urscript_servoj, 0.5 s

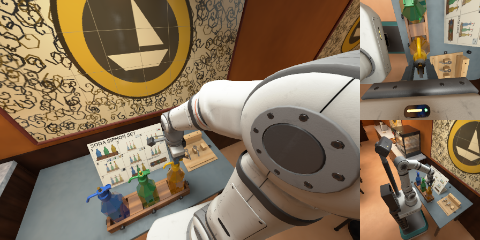R joints -11 -8 141 0 46 -84, 338 53 1061, 1 0 -100, 100 9 1, 27. Torso joints 538. Base. Camera 5 126 1578, 73 -21 -65, -28 -96 0
servoj([-0.1896, -0.1326, 2.4546, -0.0016, 0.8096, -1.4715])
rq_move(193)
set_torso([0.538])
set_base([0.000, 0.000, 0.0000])

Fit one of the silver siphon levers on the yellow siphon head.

servoj([-0.1900, -0.1266, 2.4587, -0.0020, 0.7999, -1.4708])
rq_move(214)
